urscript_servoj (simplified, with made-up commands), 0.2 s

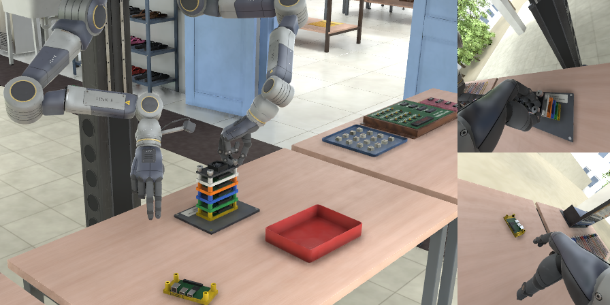R joints 67 55 -114 106 12 -85 97, 437 -274 947, 0 0 -100, 74 -68 0, 96, tips 15 -12 123, 24 105 124, 6 106 125, -10 40 66, -22 39 60. L joints 17 86 -126 71 -39 62 68, 401 49 961, 1 0 -100, 78 62 1, 9, tips 14 -34 124, 24 -57 125, 6 -59 125, -10 -40 64, -21 -39 57. Torso joints 734. Base. Camera 1619 -1250 1686, -64 67 -37, 72 69 1
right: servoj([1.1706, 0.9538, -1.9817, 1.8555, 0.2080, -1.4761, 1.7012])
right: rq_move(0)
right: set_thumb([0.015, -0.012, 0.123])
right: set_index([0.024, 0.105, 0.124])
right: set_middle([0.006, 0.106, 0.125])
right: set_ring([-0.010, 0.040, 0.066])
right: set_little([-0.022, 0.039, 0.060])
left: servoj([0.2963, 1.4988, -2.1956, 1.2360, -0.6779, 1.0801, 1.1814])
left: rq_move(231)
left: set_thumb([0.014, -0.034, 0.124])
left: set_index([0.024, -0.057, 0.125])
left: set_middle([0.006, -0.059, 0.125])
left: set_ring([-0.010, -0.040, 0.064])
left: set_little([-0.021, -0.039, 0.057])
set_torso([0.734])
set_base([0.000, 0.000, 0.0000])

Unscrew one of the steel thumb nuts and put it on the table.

right: set_middle([0.005, 0.106, 0.125])
right: set_ring([-0.010, 0.040, 0.067])
right: set_little([-0.021, 0.039, 0.060])
left: servoj([0.4459, 1.5372, -2.2443, 1.4377, -0.6309, 0.7143, 1.5076])
left: rq_move(255)
left: set_thumb([0.016, -0.041, 0.122])
left: set_index([0.023, -0.053, 0.124])
left: set_middle([0.005, -0.053, 0.123])
left: set_ring([-0.010, -0.040, 0.061])
left: set_little([-0.020, -0.040, 0.055])
set_base([0.000, 0.000, -0.0001])
